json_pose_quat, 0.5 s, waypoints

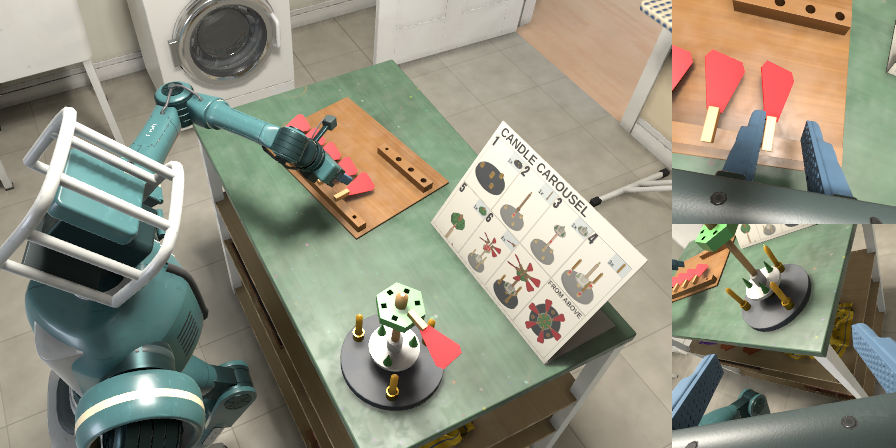R 318 -363 215, 57 65 -50, 58 -75 -31, 110. L 514 333 120, 58 20 -79, 33 -94 0, 32. Base. Camera 224 -644 1180, 17 61 -77, 96 -27 0
{"right": {"position": [0.318, -0.363, 0.215], "rotation": [0.286, -0.841, -0.205, -0.411], "gripper": 0.110}, "left": {"position": [0.514, 0.333, 0.120], "rotation": [0.054, -0.932, -0.158, -0.323], "gripper": 0.032}, "base": [0.000, 0.000, 0.000]}

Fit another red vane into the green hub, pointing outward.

{"left": {"position": [0.513, 0.343, 0.115], "rotation": [0.061, -0.928, -0.177, -0.321]}}
